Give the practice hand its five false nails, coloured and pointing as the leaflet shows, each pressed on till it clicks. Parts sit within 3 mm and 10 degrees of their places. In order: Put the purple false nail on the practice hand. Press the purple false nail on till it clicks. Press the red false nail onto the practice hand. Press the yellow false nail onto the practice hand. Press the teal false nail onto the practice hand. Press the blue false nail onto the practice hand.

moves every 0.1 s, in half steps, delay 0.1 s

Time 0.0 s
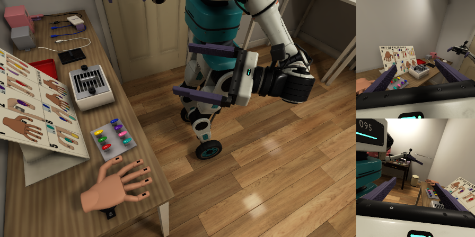C551 R452574463546513412412491452128e475599562 L504575352406507533529471591128e604597390

hold
B499500505
B496500518
L502500500 B491500535
B487499550
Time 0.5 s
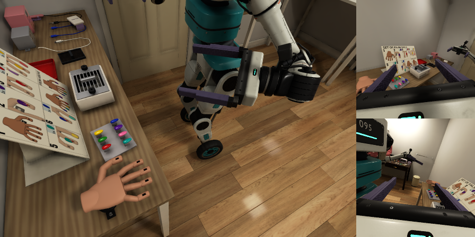C551 R455574458551512415415491448128e473599558 L512575351404507528524471592128e611597394

R504498497 L504500499 B485499560
L502500500 B484499565
B484499564
R500500500 B485499559
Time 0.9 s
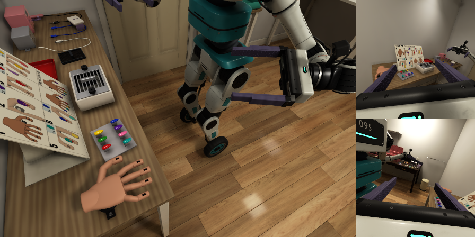C551 R467574443566513426427491433128e465599545 L544575348401507509506471595128e632597410

B488500548
B492500534
B496500517
R496502503 L496500501
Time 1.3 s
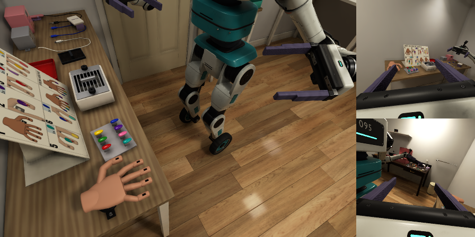C551 R475574436574513434435491425128e462599536 L562575350400507498496471595128e643597420

hold
hold
hold
L500500500
hold
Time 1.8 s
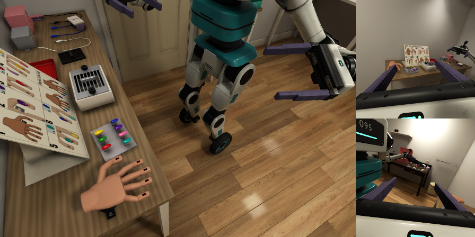C551 R474574436574512434434491425128e462599537 L562575350400507498496471596128e642597420

hold
L492502499500500498500
L482504500499498496500
L464508501501496492500
L447514499500494488500
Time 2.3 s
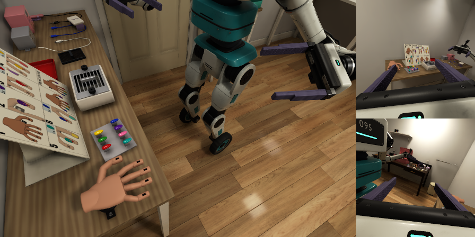C551 R475574436574513434434491425128e462599537 L556576350401512496493471595128e643597419

L427518498500492484500
L411524498499490480500
L397528498499488478500
L389532497501486476500
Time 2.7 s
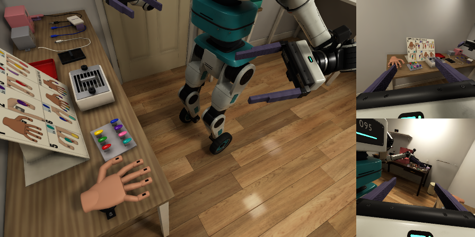C551 R475574436574513434434491425128e462599537 L538581349404524490483473595128e645593412

L385536497501486474500
L387538499499488476500
L399536501499488480500
L411534500500490482500
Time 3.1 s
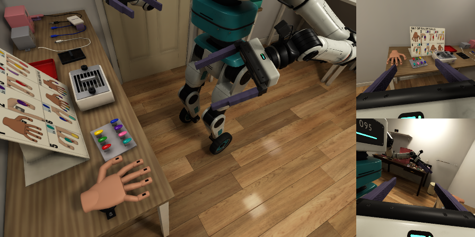C551 R475574436574513434434491425128e462599537 L514589349411541482470477593128e643580387

L421532498500492484500e440450397
L435528497500492486500
L449526497500492488500
L455524494498492488500e442496455
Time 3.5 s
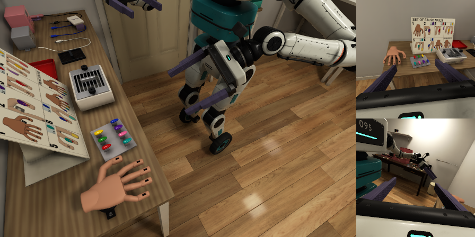C551 R474574436574513434434491425128e462599537 L499596349417551477463480591128e630572369

L453524494498494488500e433522469
L443530494500494488500
L425542496502492484500
L409552500501490480500
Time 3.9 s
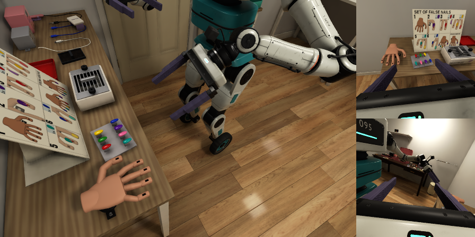C551 R475574436574513434434491425128e462599537 L487603348424559473456485588128e610583365

L395560500499488478500
L389566499499488476500
L393566500499490478500
L405562499499490480500
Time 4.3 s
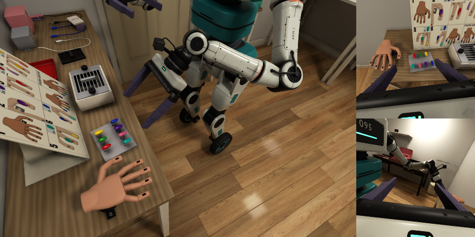C551 R474574436574513434434491425128e462599537 L460618348440572466446494584128e576593368

L423552498500490482500
L439542500500492486500e420484517
L460528499501494492500e450480505
L477518497499496496500e474484499
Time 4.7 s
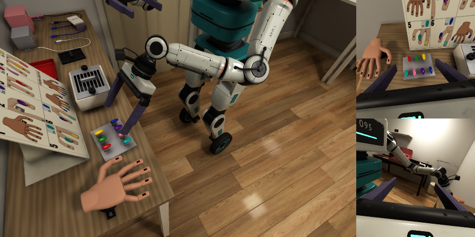C551 R474574436574513434434491425128e462599537 L449625348448577463442500582128e557590372

L492510497
hold
hold
hold
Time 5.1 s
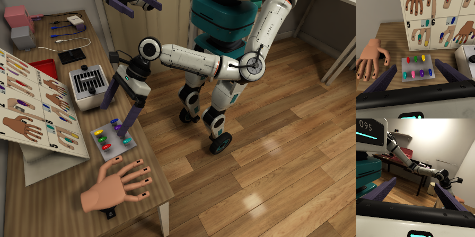C551 R475574436574513434434491425128e462599537 L448627348449577463442500581128e556589372

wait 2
L500504502502500500460
L499510506502500498460e499494496
L498516512502500498460e497490494
L500518514502500498500e497494496
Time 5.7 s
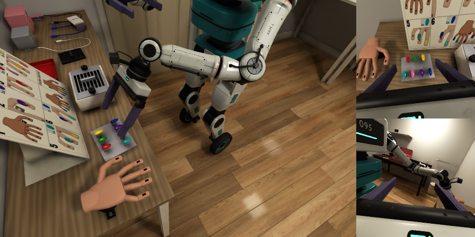C551 R475574436574513434434491425128e462599537 L448628349450578463442500581128e556588371

L500520516502502498460
L500520514504502497460
L498518512504500497460
L499512508502500498462
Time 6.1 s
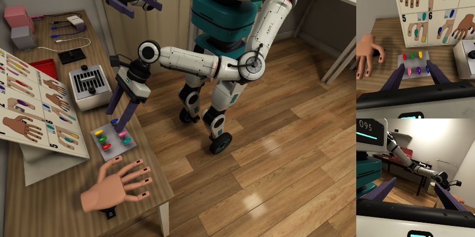C551 R475574436574512434434491425128e462599537 L448632352451580465442500582053e555588372

L501506506
hold
hold
hold
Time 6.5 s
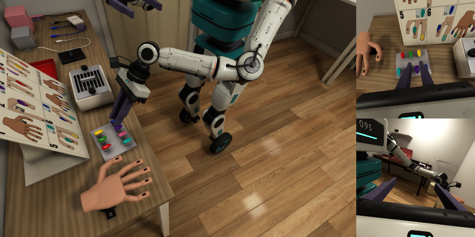C551 R475574436574513434434491425128e462599537 L448634353451580466442500582025e555589373

L496512499
L492524497e494496501
L492530497e493490495
L493528495e496494499
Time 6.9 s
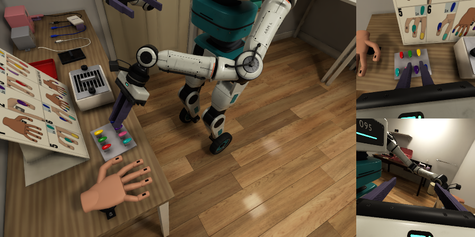C551 R474574436574513434434491425128e462599537 L446638352451580466442500582025e554588372

L497524496e498502502
L500516500
hold
L500502500
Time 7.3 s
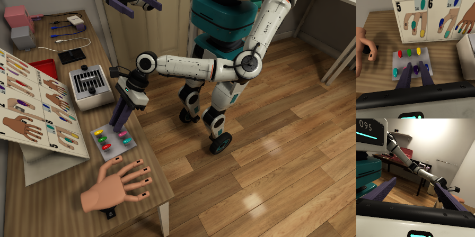C551 R475574436574513434434491425128e462599537 L446642352451580466442500582025e554588373

hold
hold
hold
L500500500500500500475
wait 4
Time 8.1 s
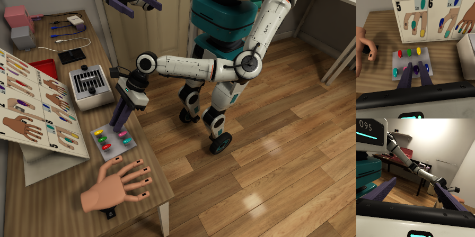C551 R475574436574513434434491425128e462599537 L446642352451580466442500582016e554588373

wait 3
L500492500
L502482498
L507464489
L515452474500502498500
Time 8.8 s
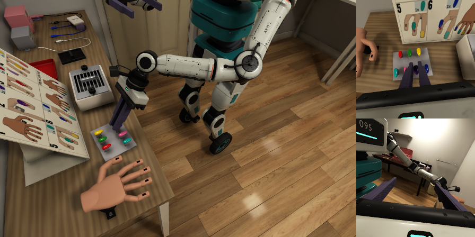C551 R474574436574512434434491425128e462599537 L446639352451580466442500582015e555587371

L526448452500506500500
L537452432500510500500
L544462421500512500500
L543472417500512500500
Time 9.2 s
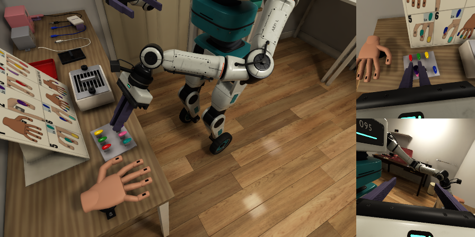C551 R475574436574512434434491425128e462599537 L453628340450580468447500585015e563581364

L542486420500510500500
L540498426500508500500
L533504443500506500500
L522504465500504500500
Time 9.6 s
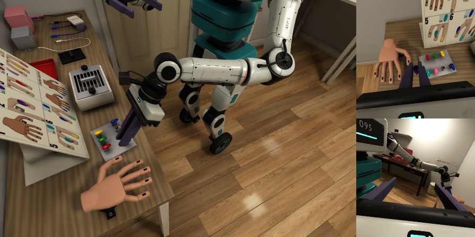C551 R475574436574512434434491425128e462599537 L462626323447580472453500588015e571578360

L508502485
hold
hold
L500500500
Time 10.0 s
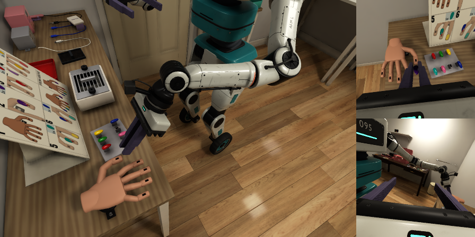C551 R475574436574513434434491425128e462599537 L463626320447580473454500589015e571578359

L498500498
L487502494
L476506489
L468510486
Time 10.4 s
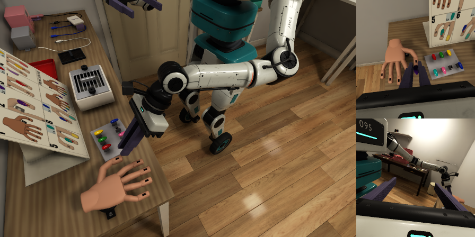C551 R475574436574513434434491425128e462599537 L460627319447580473454500589015e568577360

L466512484
L474514489
L485514492
L493514495
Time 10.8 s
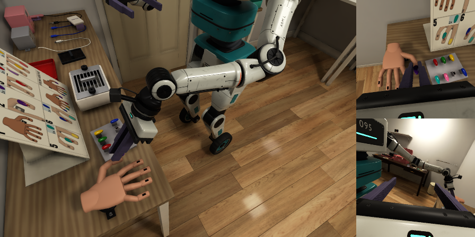C551 R474574436574513434434491425128e462599537 L455630316447580473454500589015e561577362

L498514498
L500514500
L500516500
L502522500
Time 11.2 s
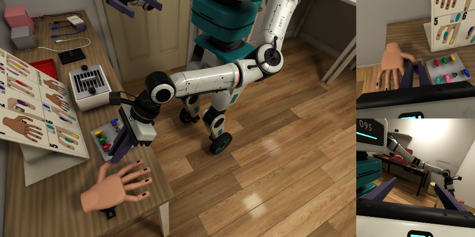C551 R475574436574513434434491425128e462599537 L455632316447580472454500589015e561578363

L500522500
hold
hold
L500512500
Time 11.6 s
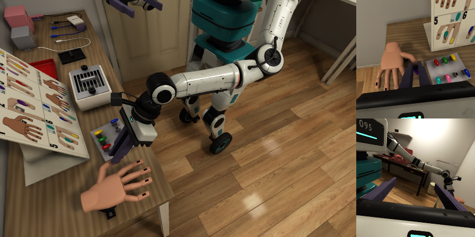C551 R475574436574513434434491425128e462599537 L455632316446579472454500589015e561578363

L500506500
L500504500
hold
hold
L500504500500500500510
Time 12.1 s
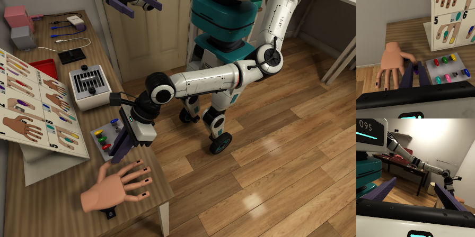C551 R475574436574512434434491425128e462599537 L455632316447580472454500589015e561578363

L500504500500500500507
hold
hold
hold
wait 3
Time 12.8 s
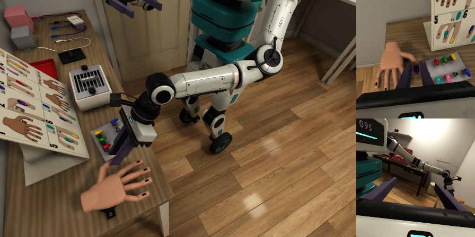C551 R475574436574513434434491425128e462599537 L455632316447580472454500589025e561578363

hold
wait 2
L500498500
L500496500
hold
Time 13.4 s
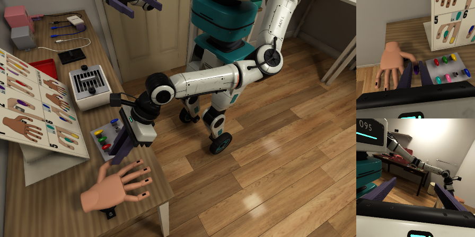C551 R475574436574513434434491425128e462599537 L455632316447580472454500589022e561578363

hold
hold
L500500500500500500478
hold
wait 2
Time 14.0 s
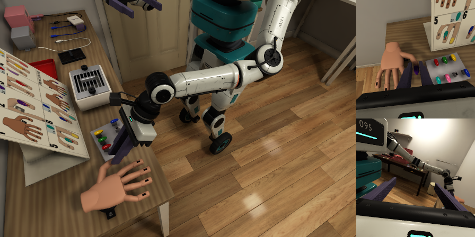C551 R475574436574513434434491425128e462599537 L455632316447580472454500589016e561578363

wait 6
L500504500
L500508500
L500514500
L500520500502500498500
hold
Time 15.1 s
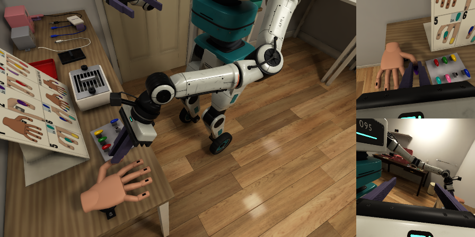C551 R475574436574513434434491425128e462599537 L455632316446580472454500589015e560578363

hold
L502512500
L502504500
L502502500
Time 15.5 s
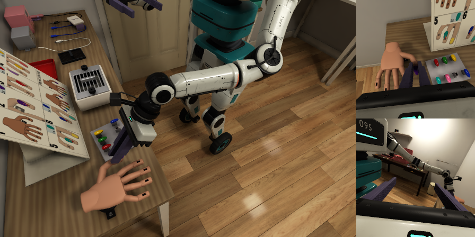C551 R475574436574512434434491425128e462599537 L455632316447580473454500589015e560577363

hold
hold
L500502500500500500510
L500502500500500500507
hold
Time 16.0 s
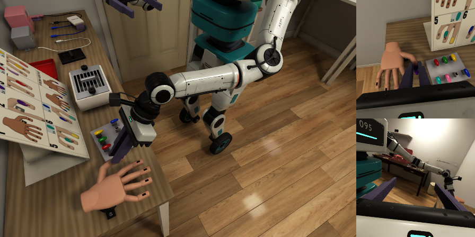C551 R475574436574513434434491425128e462599537 L455632316447580473454500589019e560577363

hold
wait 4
L498498500
hold
L498498502
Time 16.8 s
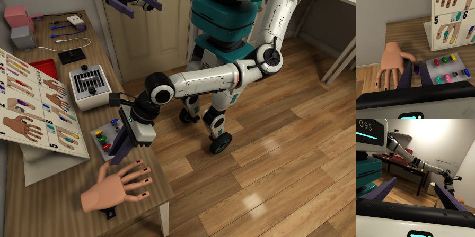C551 R475574436574513434434491425128e462599537 L455632316447580473454500589022e560577363

hold
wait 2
L500500498500500500478
hold
L500500500
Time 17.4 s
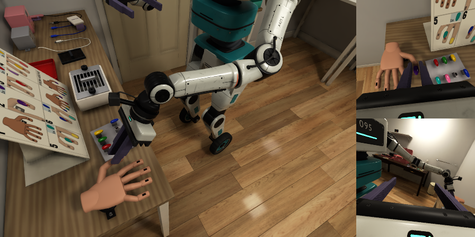C551 R475574436574513434434491425128e462599537 L455632316447580473454500589022e560577363

hold
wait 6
L500504500
L500508500
L500514502
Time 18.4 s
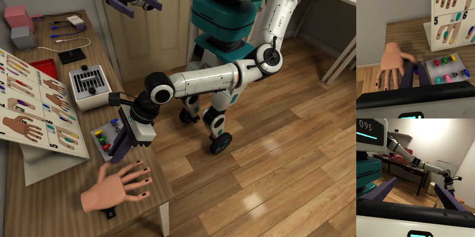C551 R475574436574513434434491425128e462599537 L455632316447580472454500589015e560577363

L500520502
hold
hold
L502512502
